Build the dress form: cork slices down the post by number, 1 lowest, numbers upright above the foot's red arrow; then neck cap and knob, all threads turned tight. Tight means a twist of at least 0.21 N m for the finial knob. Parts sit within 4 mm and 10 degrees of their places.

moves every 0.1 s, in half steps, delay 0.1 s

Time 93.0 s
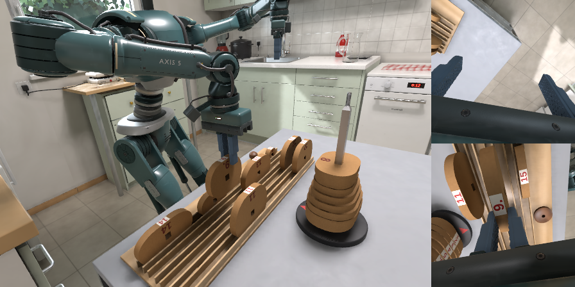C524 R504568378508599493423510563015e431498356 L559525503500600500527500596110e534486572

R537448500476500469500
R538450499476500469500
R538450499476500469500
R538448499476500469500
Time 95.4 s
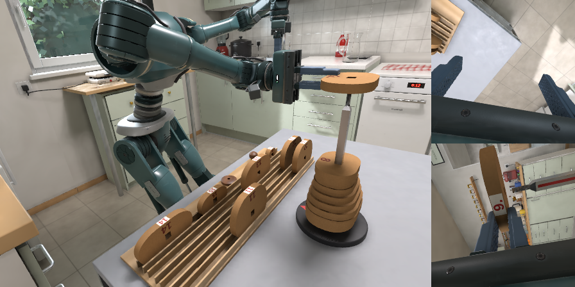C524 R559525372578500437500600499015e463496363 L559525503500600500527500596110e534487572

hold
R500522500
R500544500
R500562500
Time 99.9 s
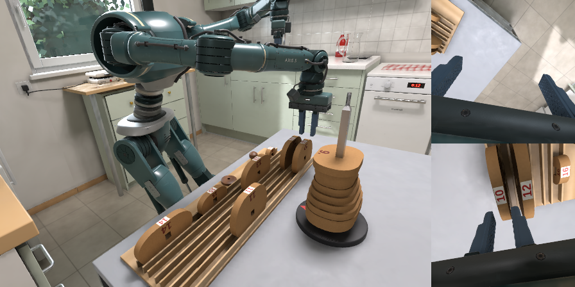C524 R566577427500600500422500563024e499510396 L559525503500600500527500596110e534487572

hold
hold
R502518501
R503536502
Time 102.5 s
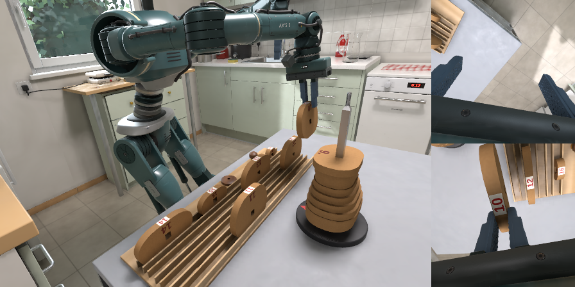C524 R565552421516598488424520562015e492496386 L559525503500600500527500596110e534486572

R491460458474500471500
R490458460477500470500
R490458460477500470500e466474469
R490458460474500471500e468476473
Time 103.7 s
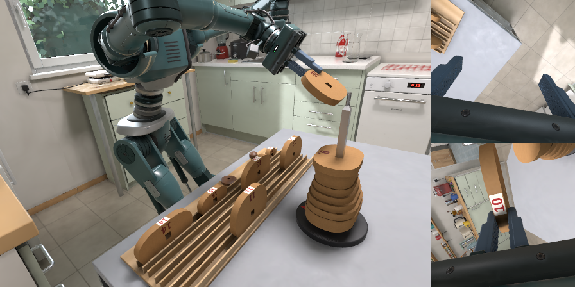C524 R558525396567550446460586531015e472486369 L559525503500600500527500596110e534486572

R491472458474500471500
R494486451474500471500e472512481
R499498442477500470500e470518480
R502510437477500470500e473528482
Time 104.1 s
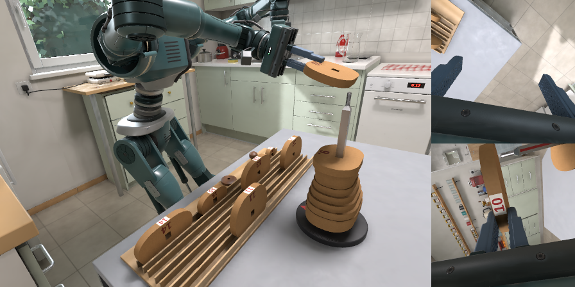C524 R557520387575525439480597515015e466489365 L559525503500600500527500596110e534486572

R504520438479500474500e478532483
R504522451483500480500e486528489
R502516464489500484500
R500510483493500492500
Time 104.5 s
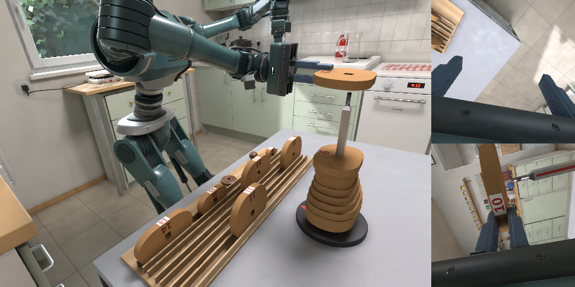C524 R557524375578503437497600501015e463495363 L559525503500600500527500596110e534487572

hold
hold
hold
R502520501
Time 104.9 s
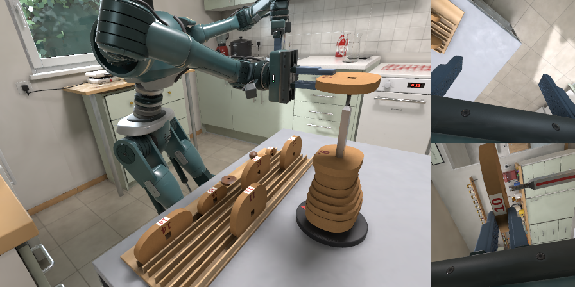C524 R557525374578500437499600499015e462495363 L559525503500600500527500596110e534486572

R503540502
R502556501
R502560501e518526506
R500568500e521524508
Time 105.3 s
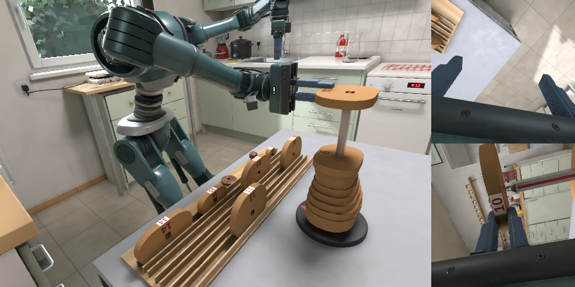C524 R558535374578500437499600499015e465500364 L559525503500600500527500596110e534486572

R500574500
R500596500
R501580498
R500564500
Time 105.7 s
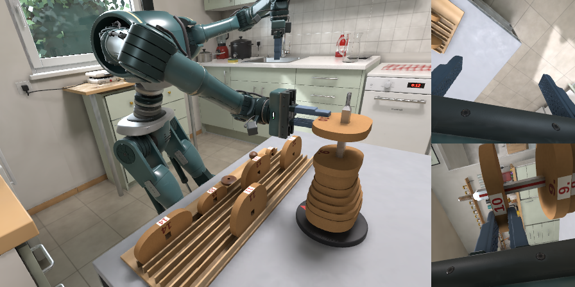C524 R557551374578500437499600499015e470508367 L559525503500600500527500596110e534486572

R500546500501500498510e514520511
R500524500501500498509
R500508500500500500500
hold
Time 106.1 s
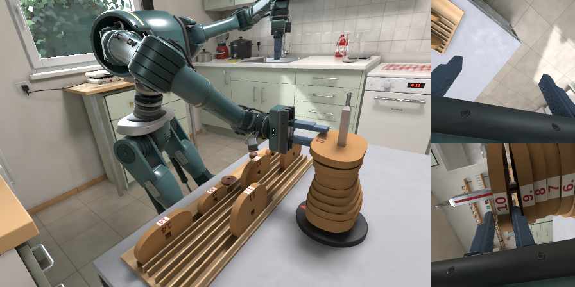C524 R557557374578500437500600499024e472510368 L559525503500600500527500596110e534486572

hold
hold
R482500514e489508494
R464502525502500501500e478516489
R460508517509500512500e469510484
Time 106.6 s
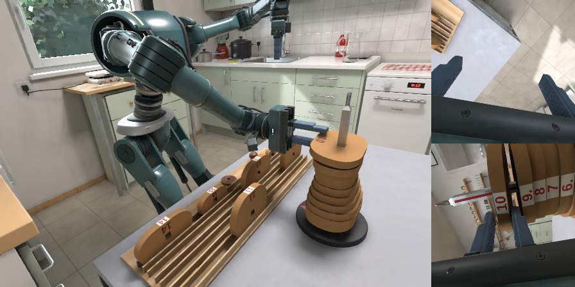C524 R554557377578501437499600500024e470512367 L559525503500600500527500596110e534486572

R468512499517500520500e464492481
R473518490522500527500e463480480
R471522488524500531500e461472478
R471522488526500532500
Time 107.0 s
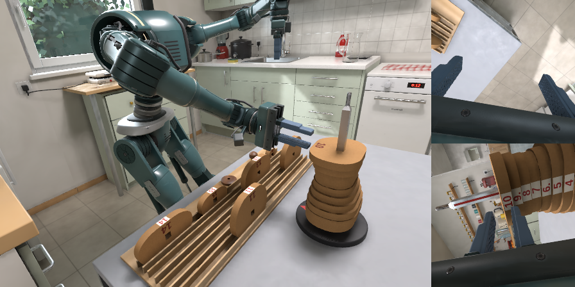C524 R548560376576520438484598512024e462509363 L559525503500600500527500596110e534486572

R470520487524500531500
R470520487524500531500
R470520487526500532500
R470520487526500532500
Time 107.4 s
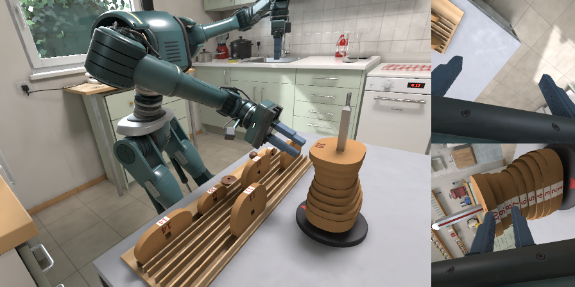C524 R541565373567550445461586531024e453504359 L559525503500600500527500596110e534486572

R468520486526500532500
R467518488526500532500
R466518489526500532500
R467518490524500531500
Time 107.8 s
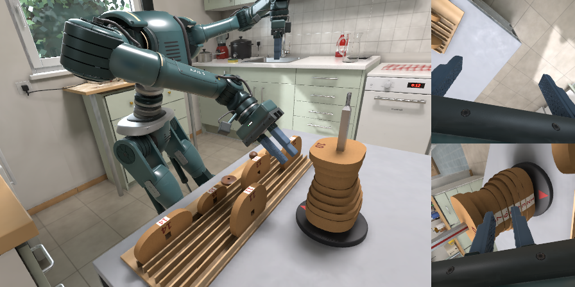C524 R535568371555571455445571544024e446501357 L559525503500600500527500596110e534486572

R466518489524502531500
R466518489526502532500e488486499
R466516489526500532500e488486499
R466516492526500532500e497488500
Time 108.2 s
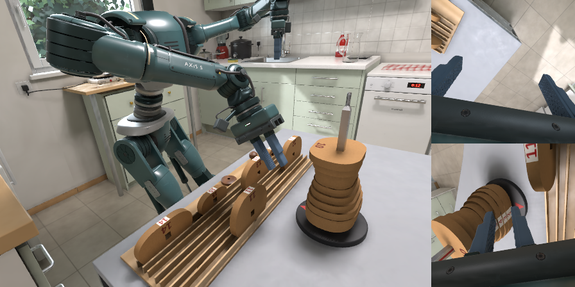C524 R528572369537588469432548556024e443498357 L559525503500600500527500596110e534486572

R465516494526500532500
R466512492526500532500
R464512491524500531500
R468512493522500527500
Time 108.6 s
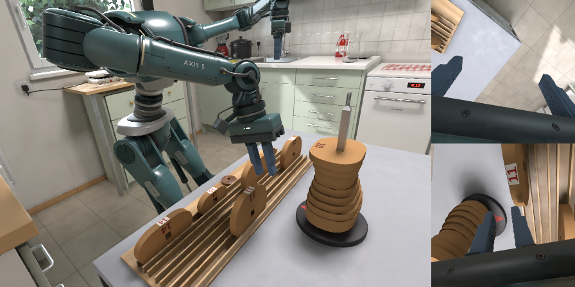C524 R520575367513598489424517562024e443498357 L559525503500600500527500596110e534486572

R474510495520500523500
R482506497514500518500
R490502497507500510500
R494502498
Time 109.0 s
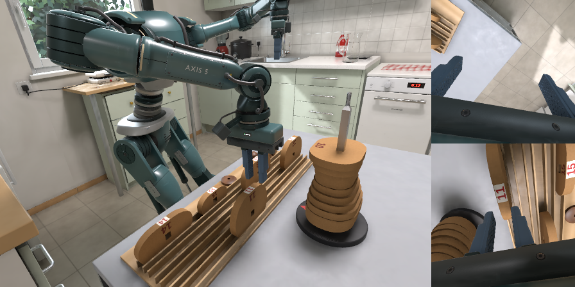C524 R516576366501600499422501563024e445498357 L559525503500600500527500596110e534486572

R496502499502500501500
hold
R500500500
R501502498
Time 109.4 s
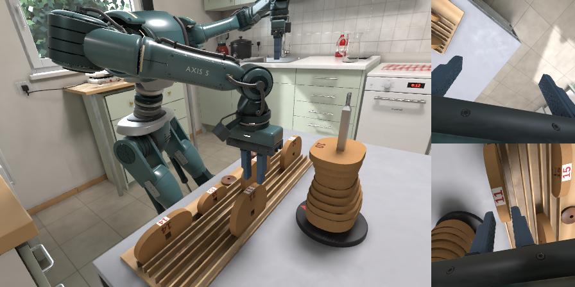C524 R516577366500600500422500563024e445498357 L559525503500600500527500596110e534486572

R503516500
R503532502
R502540501
R502534501
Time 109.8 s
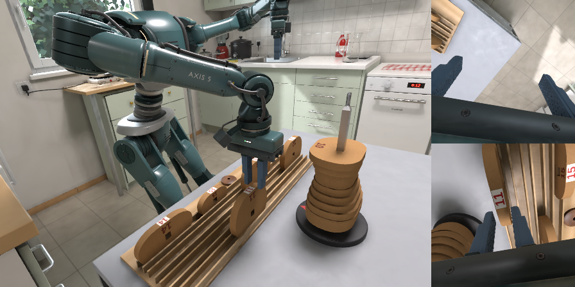C524 R516582366500600500422500563024e446500358 L559525503500600500527500596110e534486572

R500520500
R500508500
hold
R500500500500500500476
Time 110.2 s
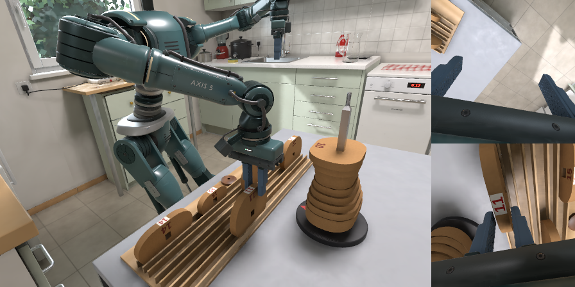C524 R516585366500600500422500563024e447501358 L559525503500600500527500596110e534486572

hold
hold
hold
hold
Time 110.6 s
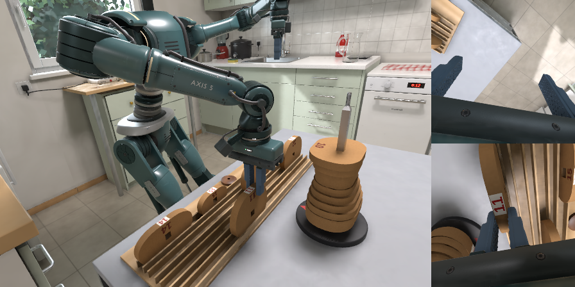C524 R516585366500600500422500563015e447501358 L559525503500600500527500596110e534486572

hold
R500476500
R500450500498500499500
R506430502493500492500
R515426504488500486500e481474498
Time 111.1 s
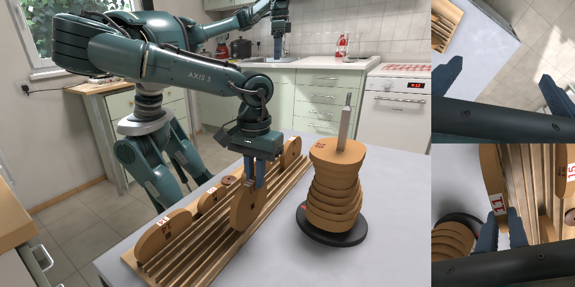C524 R517576366502600498422503563015e444499357 L559525503500600500527500596110e534486572

R522428507483500480500
R528432509478500473500
R528436509476500469500
R530438507474500468500
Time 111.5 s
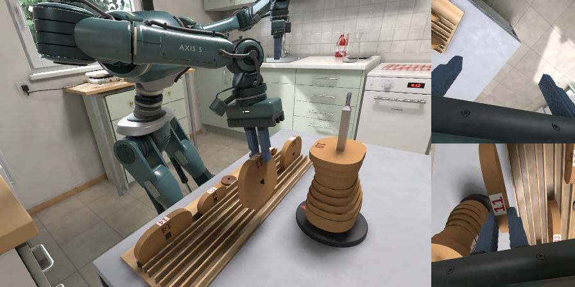C524 R522562368520597484425526561015e440495357 L559525503500600500527500596110e534486572

R530438510474500468500
R530436510476500469500
R530434510476500469500
R530434510476500469500
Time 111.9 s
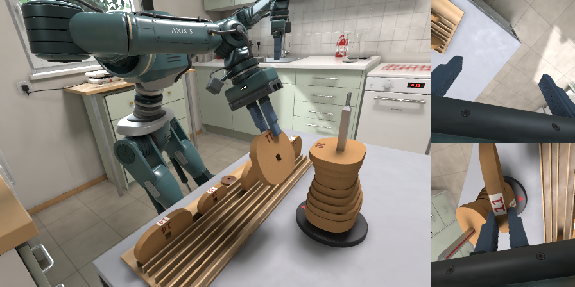C524 R528548370541585467434552554015e438494357 L559525503500600500527500596110e534486572

R529434512473500470500
R529434512473500470500
R529432512476500469500e509482502
R527432510476498469500
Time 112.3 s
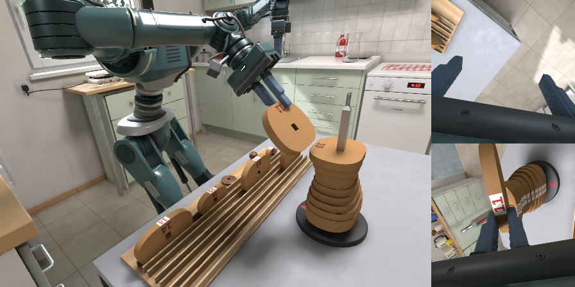C524 R535532372560564452450577540015e440492357 L559525503500600500527500596110e534486572

R527432510476498469500
R527434510474500468500
R530442510474500468500
R533454510474500468500
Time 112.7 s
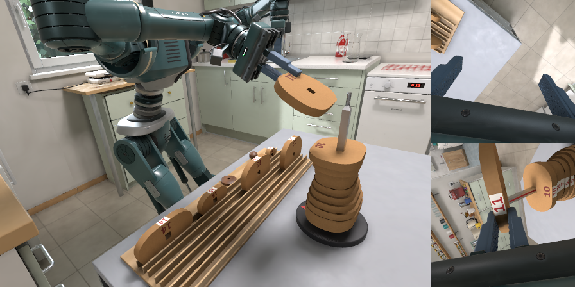C524 R540521374571542443467591526015e444490358 L559525503500600500527500596110e534486572

R539474504476500469500
R548494503476500469500
R553518500476500472500
R554534498478500473500e564522518
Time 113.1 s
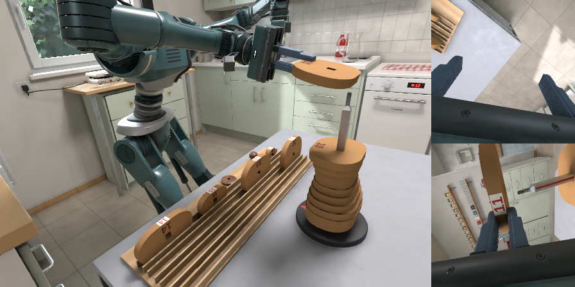C524 R549519375577516438487599509015e453492360 L559525503500600500527500596110e534486572

R544534498482500477500
R532524501488500483500
R514512501493500492500
R504506501
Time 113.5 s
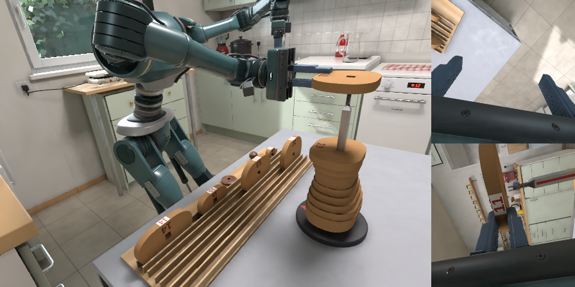C524 R556525375578500437499600500015e462496363 L559525503500600500527500596110e534487572

R500500500
hold
R500502500
R500518500
R500536500
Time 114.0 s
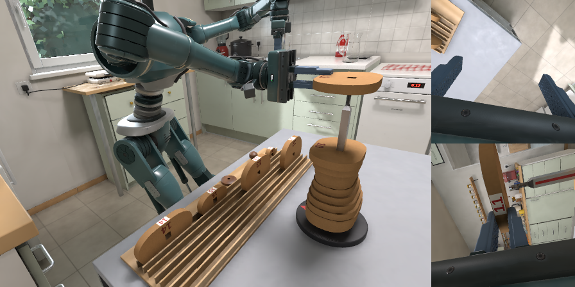C524 R556525375578500437499600500015e463497363 L559525503500600500527500596110e534487572

R500550500
R500556500
R502560501e520520507
R502562501
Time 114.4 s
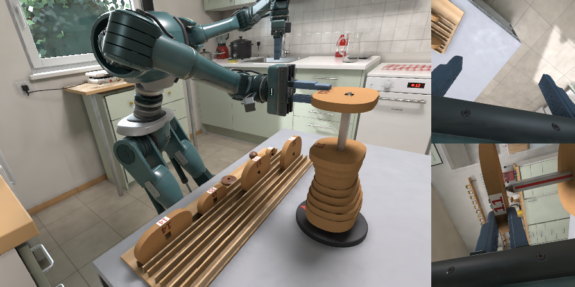C524 R556535375578500437499600499015e466502364 L559525503500600500527500596110e534486572

R500568500
R500568500
R500556500
R500542500500500500510
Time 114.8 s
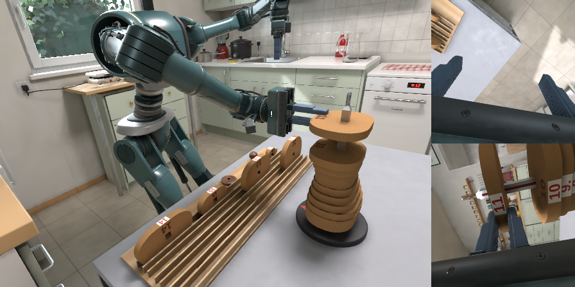C524 R556549375578500437499600499015e469508366 L559525503500600500527500596110e534486572

R500522500500500500509
R500508500
hold
hold
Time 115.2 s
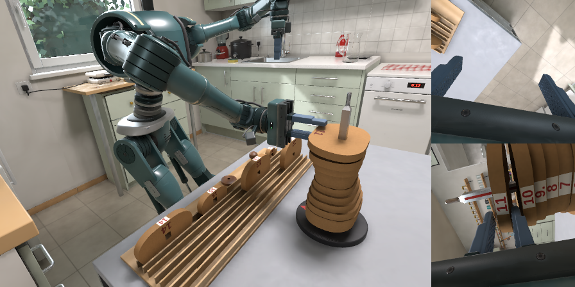C524 R557553375578500437499600499024e470510367 L559525503500600500527500596110e534486572

hold
R481500516e500498500
R466500529502500501500e498496499
R474508538510500510500
R496516539517500520500
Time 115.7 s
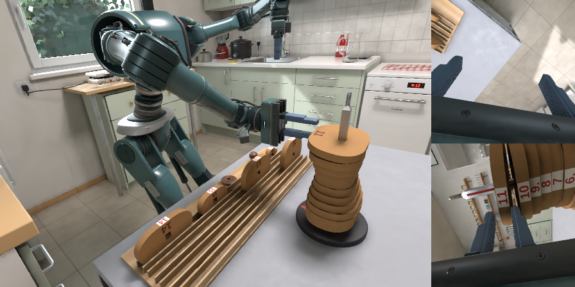C524 R552554380578504437497600502024e470509367 L559525503500600500527500596110e534486572

R508524543521500528500
R509526544524500531500
R509524544526500532500
R508524546526500532500e522482511
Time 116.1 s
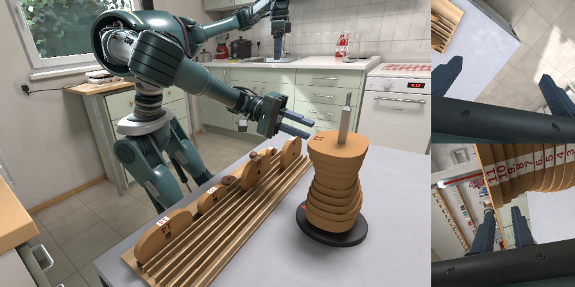C524 R554559389574530440476595519024e473508368 L559525503500600500527500596110e534486572

R508524549524500531500
R508524549524500531500
R508524546526500532500
R508524546526500532500
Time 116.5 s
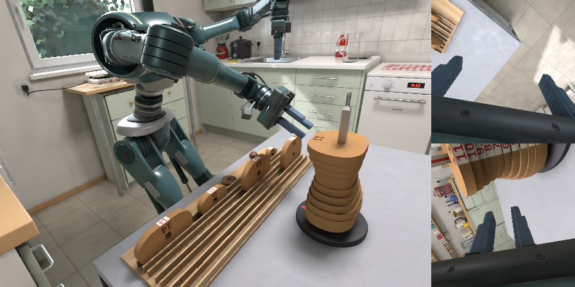C524 R556564400562559449453580537024e478505372 L559525503500600500527500596110e534487572

R507524548526500532500
R506522549526500532500
R504522548526500532500
R504522548526500529500
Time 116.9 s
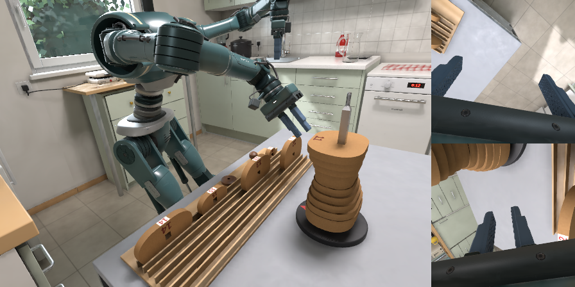C524 R557568409548578460439563549024e483505376 L559525503500600500527500596110e534487572

R504522548526500529500e525498524
R506520549526500532500
R506518549526500532500
R503520550526500532500
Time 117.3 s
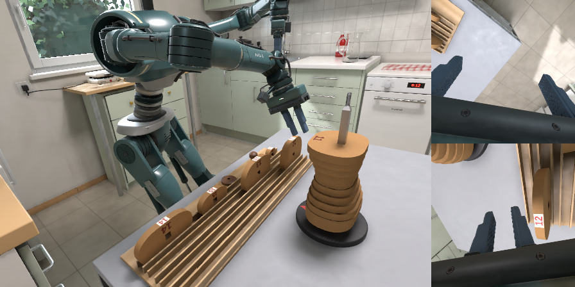C524 R558573419529593476428538559024e489506382 L559525503500600500527500596110e534486572

R503518550524500531500
R503518550524500531500
R504514545522500527500
R502512537519500522500
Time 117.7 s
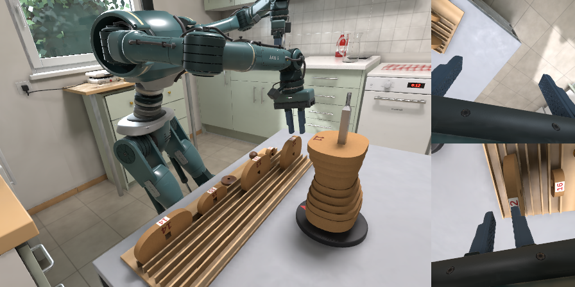C524 R558577430506600495423508563024e494509389 L559525503500600500527500596110e534486572

R502508524514500515500
R502504514508500509500
R500502507504500505500
hold
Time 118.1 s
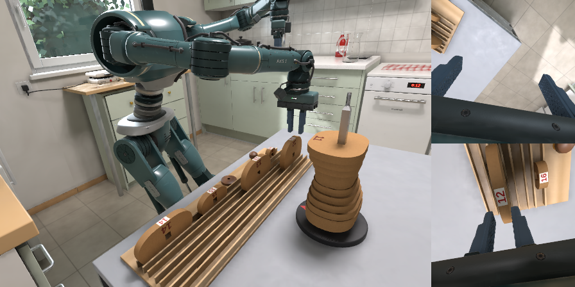C524 R559578433500600500423500563024e496511392 L559525503500600500527500596110e534486572

hold
hold
R503518502
R505534504
R503542502
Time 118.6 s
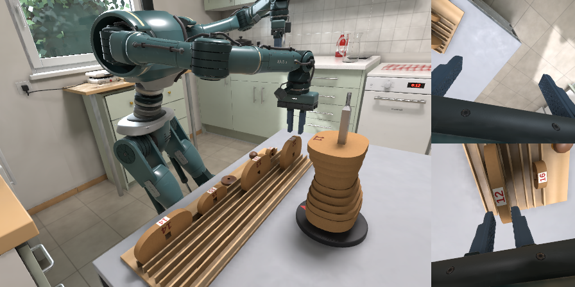C524 R559580433500600500423500563024e497513394 L559525503500600500527500596110e534486572

R501536498
R500522500
hold
R500500500
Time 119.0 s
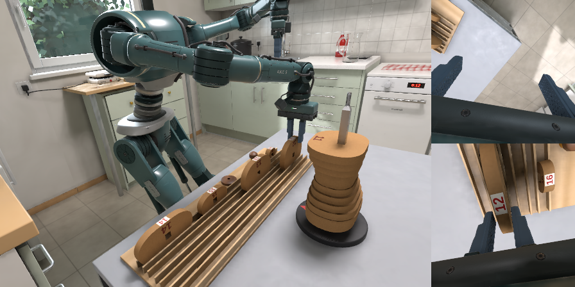C524 R559586433500600500423500563024e497516395 L559525503500600500527500596110e534486572

R500500500500500500476
hold
R500500500
hold
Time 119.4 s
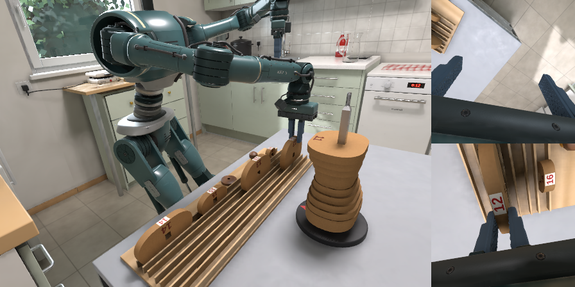C524 R559586433500600500423500563015e497516395 L559525503500600500527500596110e534486572

hold
hold
R500476500
R500450497498500499500e498468489
R498428489493500492500e492452477
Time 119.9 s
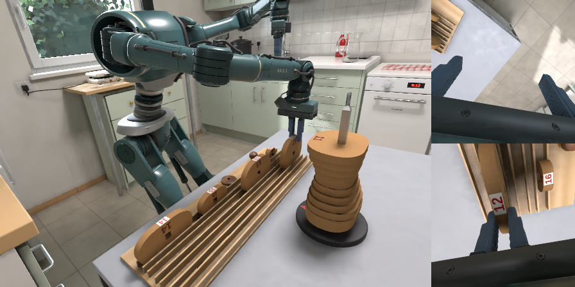C524 R559581433500600500423500563015e497513394 L559525503500600500527500596110e534486572

R497424478488500486500
R498426466483500480500
R500432457478500473500
R499438452476500469500
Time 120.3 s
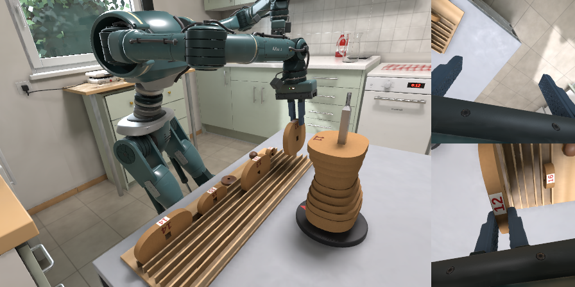C524 R559566427515598488424519562015e493504386 L559525503500600500527500596110e534486572

R499438452476500469500
R497436450474500471500
R498434453473500470500
R498434453474500468500
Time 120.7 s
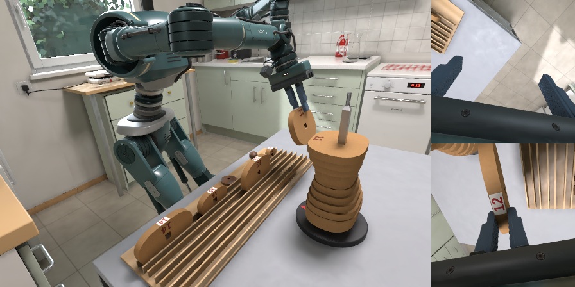C524 R558553417536589471431546556015e487496379 L559525503500600500527500596110e534486572

R498434453476500469500e468466473
R496434452476500469500e468468476
R496432452474500471500e470470480
R496432452473500470500
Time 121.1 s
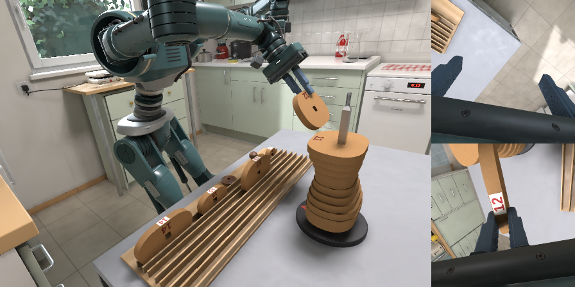C524 R558539407554572456444569545015e480490374 L559525503500600500527500596110e534486572

R496430455474500468500
R496430455476500469500
R495432454476500469500
R495440454474500468500
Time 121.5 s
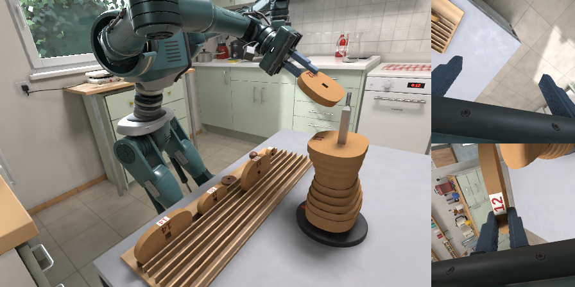C524 R557524397568549446461587531015e473487370 L559525503500600500527500596110e534486572

R496452452474500468500
R501474446474500471500
R502494437476500469500e469518482
R505518434476500469500
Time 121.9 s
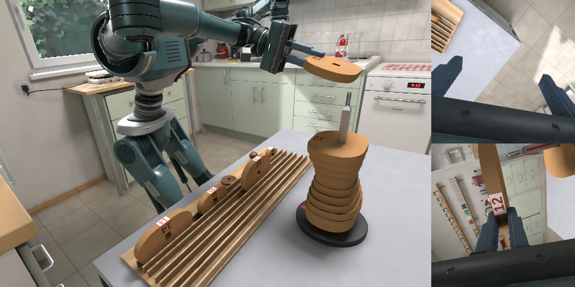C524 R557518386576523439482597514015e466489365 L559525503500600500527500596110e534486572

R505532436479500472500
R504534448483500480500
R502526464486500485500
R502512481
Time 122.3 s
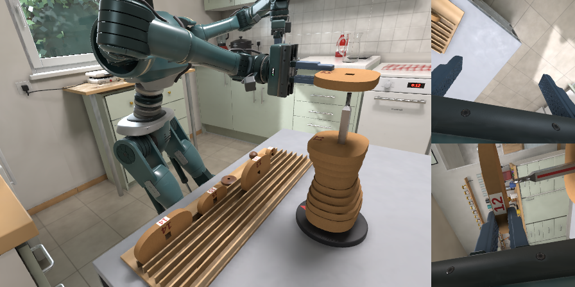C524 R557524375578502437498600500015e462496363 L559525503500600500527500596110e534486572

R502504494498500496500
hold
hold
R499520502
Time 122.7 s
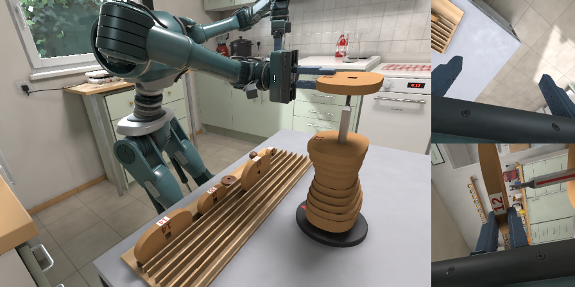C524 R558525374578500437500600500015e462497363 L559525503500600500527500596110e534486572

R499542504
R500560503e518520506
R500564500e520522507
R500568500e518524509
